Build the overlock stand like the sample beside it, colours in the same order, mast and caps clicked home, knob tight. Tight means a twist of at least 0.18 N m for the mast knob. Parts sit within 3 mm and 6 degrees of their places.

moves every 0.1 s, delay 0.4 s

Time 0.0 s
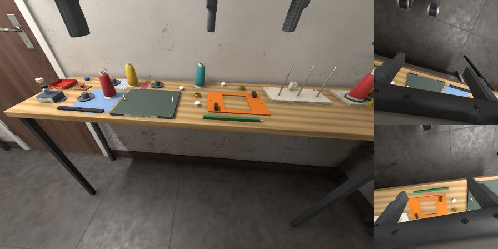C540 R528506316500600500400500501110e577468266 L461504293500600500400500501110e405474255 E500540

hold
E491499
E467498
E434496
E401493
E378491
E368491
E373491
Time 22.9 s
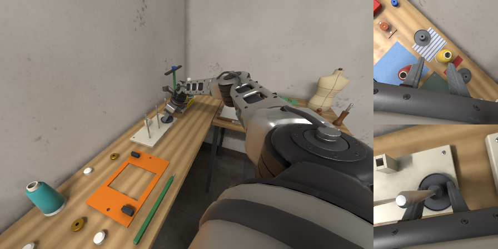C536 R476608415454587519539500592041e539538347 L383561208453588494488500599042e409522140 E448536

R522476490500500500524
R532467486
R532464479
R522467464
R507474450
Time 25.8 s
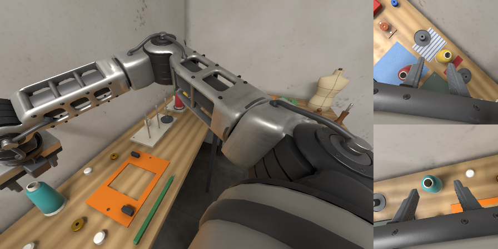C536 R406578303454587519539500592066e492516330 L383561208453588494488500599042e409522140 E448536

R500501501
R499506503
R499511505
R498513504
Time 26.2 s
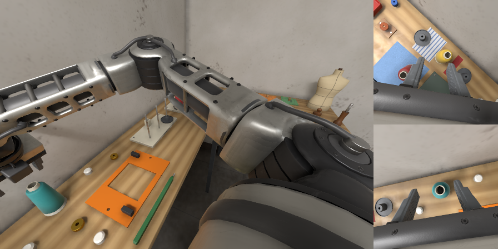C536 R401577301454587519539500592066e488516327 L383561208453588494488500599042e409522140 E448536

R499513502
R500519501
R500526500
R500528500
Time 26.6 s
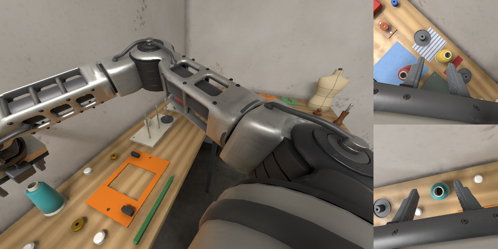C536 R401579302454587519539500592066e487518328 L383561208453588494488500599042e409522140 E448536

R500523500
R500516500
R500509500
R500504500
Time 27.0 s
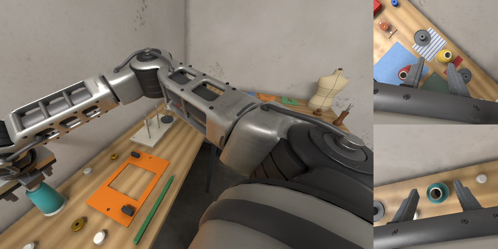C536 R401588303454587519539500592066e486522328 L383561208453588494488500599042e409522140 E448536

hold
hold
R500500500500500499471
hold
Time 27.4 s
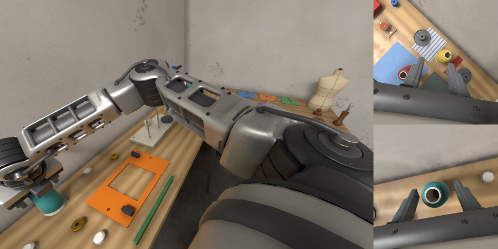C536 R401596303454587519539500592066e486527328 L383561208453588494488500599042e409522140 E448536

hold
hold
hold
R500499500500500501492
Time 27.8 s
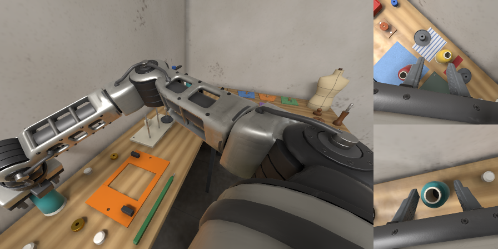C536 R401596303454587519539500592066e485527327 L383561208453588494488500599042e409522140 E448536

hold
hold
hold
R500484500e500489499
R501467502e504479501
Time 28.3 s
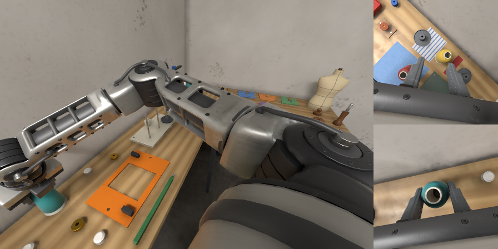C536 R401596303454587519539500592044e485527327 L383561208453588494488500599042e409522140 E448536

R508456511500501500500
R516456523500502499500
R523461536500502499500
R528468544500502500500
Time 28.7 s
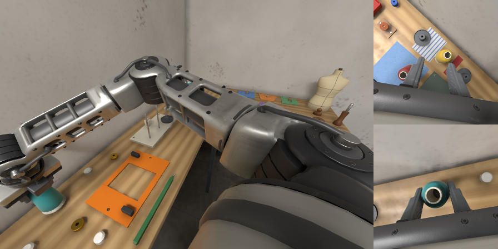C536 R401591303454586519539500592044e486525327 L383561208453588494488500599042e409522140 E448536

R531474548
R533477550500502500500e546493519
R533480551e544495515
R533481551500502499500e543498512
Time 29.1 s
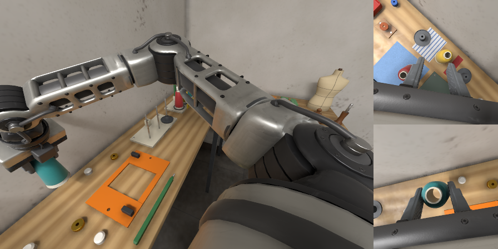C536 R409574315455587521541500591044e496516333 L383561208453588494488500599042e409522140 E448536

R534483551e541501509
R533483551501502500500
R533484552501502500500
R534486552500502500500
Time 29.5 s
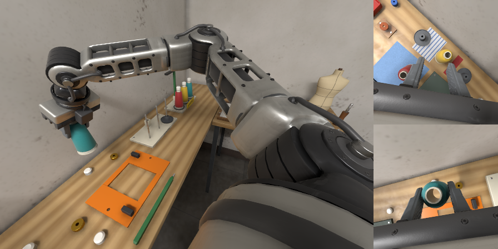C536 R421565334455587521543500590044e515513342 L383561208453588494489500599042e409522140 E448536

R534487552500502500500
R534487552
R534489553500502500500e520502499
R535491553
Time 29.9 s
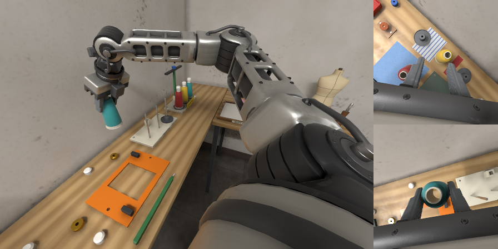C536 R438557359456587523546500589044e532514345 L383561208453588494489500599042e409522140 E448536

R535493553501502500500
R534497553501502500500
R533501552500502500500
R532505549
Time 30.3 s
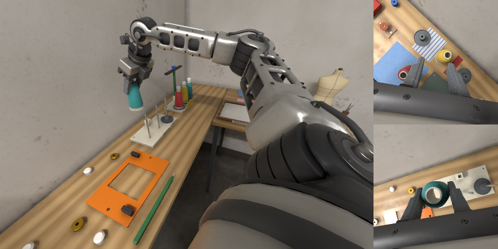C536 R453552382456587524548501588044e543516345 L383561208453588494488500599042e409522140 E448536

R526511540501501499500
R519514529
R510510515501501500500
hold
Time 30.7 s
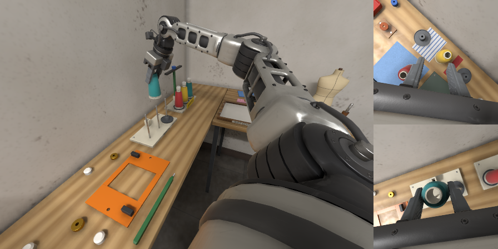C536 R468551405457587524550501586044e546518345 L383561208453588494488500599042e409522140 E448536

R500500500
hold
hold
R499504500
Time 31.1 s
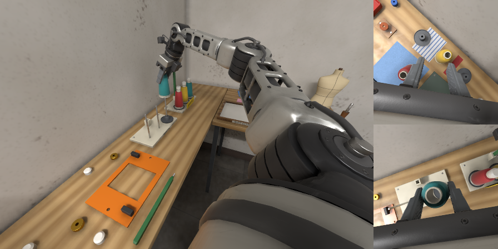C536 R475556415457587525551500586044e544521346 L383561208453588494488500599042e409522140 E448536

R499509501
R499519501
R500530500
R500540500
R500545500e503511501
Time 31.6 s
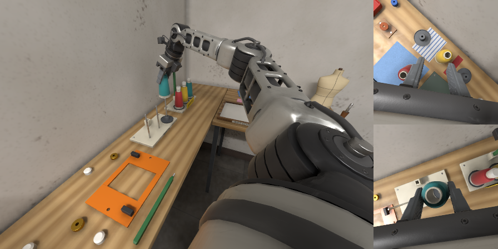C536 R475556415457587526551500586044e544521346 L383561208453588494488500599042e409522140 E448536

R501543500
R501537500
R500529499
R499522500
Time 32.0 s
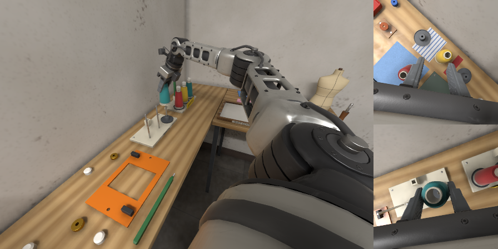C536 R475569415457587526551500586044e545526346 L383561208453588494488500599042e409522140 E448536

R500515500
R501511500
R500507500
R500504500500500500516
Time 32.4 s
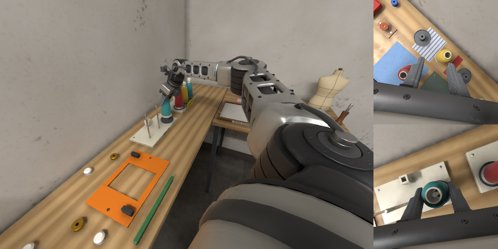C536 R475584415457587526551500586044e545530347 L383561208453588494488500599042e409522140 E448536

R500501500
hold
hold
hold
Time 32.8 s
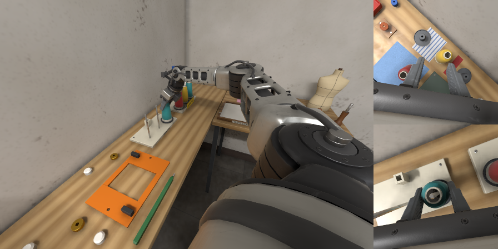C536 R475591415457587526551500586044e544533347 L383561208453588494488500599042e409522140 E448536

hold
R504485497
R509469495500500500482
R512455493
R510450489
R499454477500499500500
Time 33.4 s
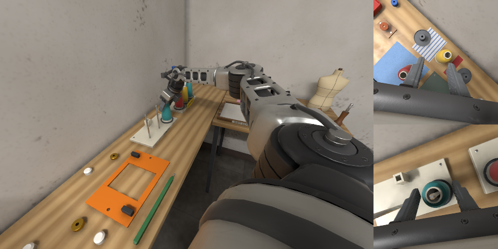C536 R475592415457587526551500586060e544533347 L383561208453588494488500599042e409522140 E448536

R485464465500498500500
R471481457499498500500
R463496454499498500500
R459507453500498500500e489495502
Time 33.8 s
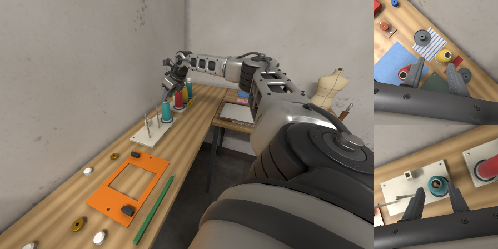C536 R479574412457587526551500586042e552527345 L383561208453588494488500599042e409522140 E448536

R459513454500498500500e483494503
R459516455500498500500e477496504
R459518456499498500500e473499504
R460520456499497500500e471499503
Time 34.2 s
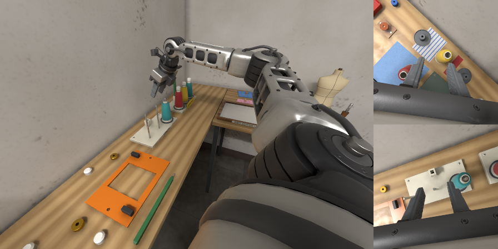C536 R468564395456587525549500587042e554524345 L383561208453588494488500599042e409522140 E448536

R461521456e467499502
R460522457500498500500e464500500
R461524458500498500500
R461525459500498501500
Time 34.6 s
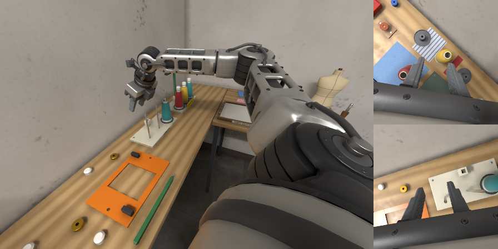C536 R450571375456587523547500588042e545523346 L383561208453588494488500599042e409522140 E448536

R462526459500498501500
R463527460500498500500
R465527462500498500500
R472525469e465511488
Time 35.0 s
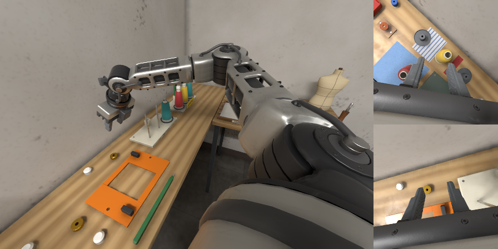C536 R433580356456587522544500590042e529522346 L383560208453588494488500599042e409521140 E448536

R480522477500499501500e475509490
R489513487
R497505496500499500500
hold
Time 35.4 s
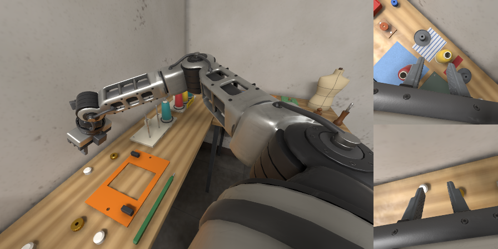C536 R417592339455587521541500591042e510527342 L383560208453588494488500599042e409521140 E448536

hold
R500499500
hold
hold
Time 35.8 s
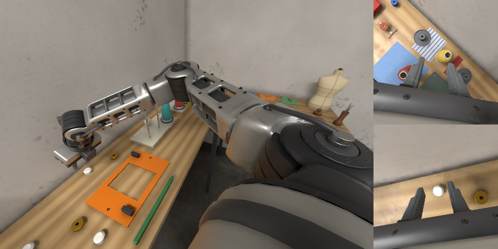C536 R411599332454587520540500592042e503530340 L383561208453588494488500599042e409522140 E448536

R500499500
hold
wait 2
R500511500
R500521500
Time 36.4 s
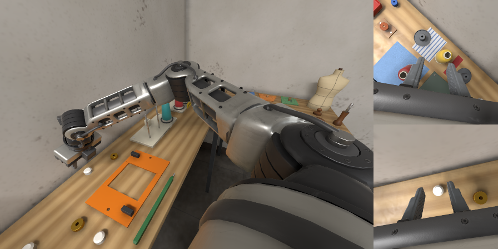C536 R411598332454587520540500592042e503530340 L383561208453588494488500599042e409522140 E448536

R500524500
R500521500
R500517500
R500514500
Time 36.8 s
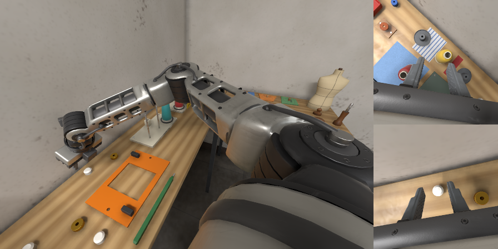C536 R411601332454587520540500592042e503531340 L383561208453588494488500599042e409522140 E448536

R500510500
R500507500
hold
hold
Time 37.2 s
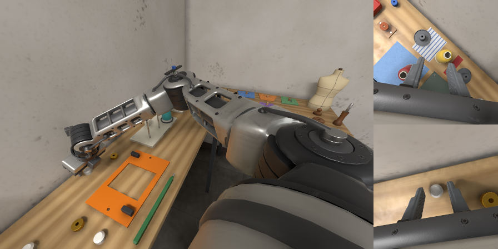C536 R411610333454587520540500592042e502536339 L383561208453588494488500599042e409522140 E448536

R500500500500500500460
R500500500500500500460
R500500500500500500476
hold
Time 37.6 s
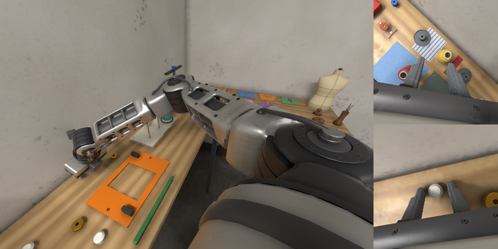C536 R411612333454587520540500592042e501538338 L383561208453588494488500599042e409522140 E448536

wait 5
R500501500
hold
hold
R500485500
R501469502e505480504
R506457509
R513456518
R521460530
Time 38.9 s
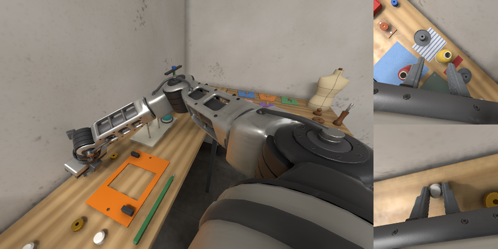C536 R411612333454586520540500592024e501538338 L383561208453588494488500599042e409522140 E448536

R528468540
R532475546
R533479547e537492508
R533481548
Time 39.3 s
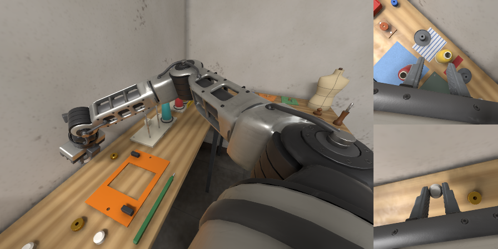C536 R414596337454586520540500592024e507528341 L383560208453588494488500599042e409521140 E448536

R534484549
R534485549
R534486549
R534487549500500499500
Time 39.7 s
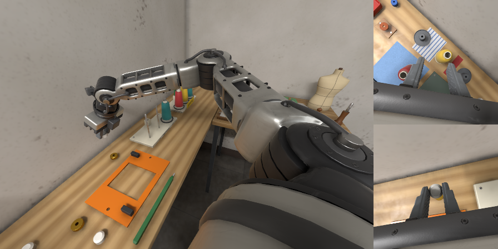C536 R427584355454586520540500592024e524524346 L383561208453588494488500599042e409522140 E448536

R534488549
R535490549
R535491550
R534493549
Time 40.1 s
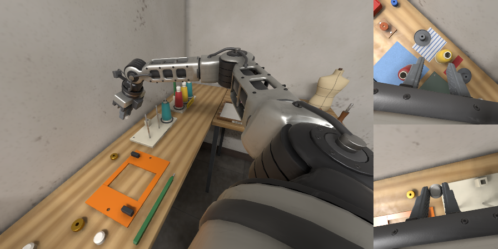C536 R442577377454587520540500592024e537525347 L383561208453588494488500599042e409522140 E448536

R532496546
R527500539
R521502530
R512503517
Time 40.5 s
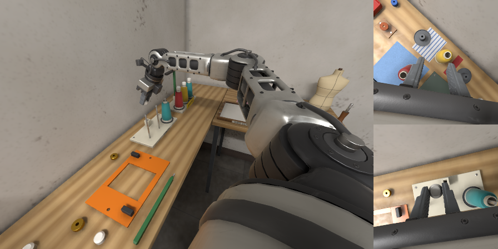C536 R457572398454587519540500592024e542526347 L383561208453588494488500599042e409522140 E448536

hold
hold
hold
R509501497e513497499
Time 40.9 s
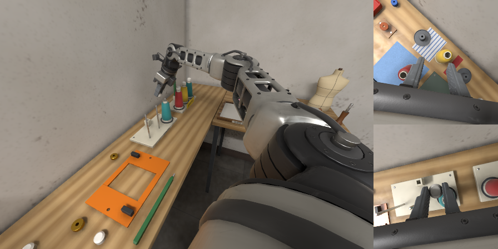C536 R470572415454587519539500592024e538528347 L383561208453588494488500599042e409522140 E448536

R517503495
R515504496500500501500
R507506498
R502507499
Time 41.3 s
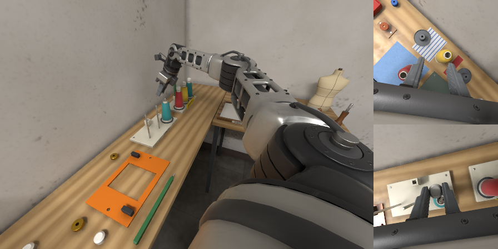C536 R471572416455587520539500592024e538528347 L383561208453588494488500599042e409522140 E448536

R501507499
R500507500
R500506500
R499504500
